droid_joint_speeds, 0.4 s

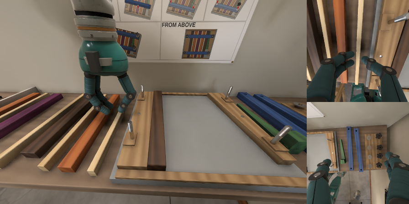R joints 73 94 -42 114 -82 90 -54, 435 -354 254, 25 3 -97, 10 -99 0, 126, tips 0 -75 146, 12 74 147, -12 74 147. L joints 93 57 -88 117 -92 76 -5, 389 143 57, 0 4 -100, 10 -99 -4, 17, tips 0 17 145, 12 -16 147, -12 -16 146. Torso joints 477. Base. Head 9 33. Camera 196 13 210, 83 13 -55, 15 -99 0

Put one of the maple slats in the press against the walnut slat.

[0.00, 0.00, 0.00, 0.00, 0.00, 0.00, 0.00, 0.00, 0.000, 0.000, 0.000, 0.000, 0.000, 0.000, 0.000, 0.000, 0.000, -0.13, -0.07, -0.07, -0.05, -0.17, -0.09, 0.03, 0.86, 0.000, 0.000, 0.000, 0.000, 0.000, 0.000, 0.000, 0.000, 0.000, 0.000, 0.000, 0.000, 0.000, 0.00, 0.00]
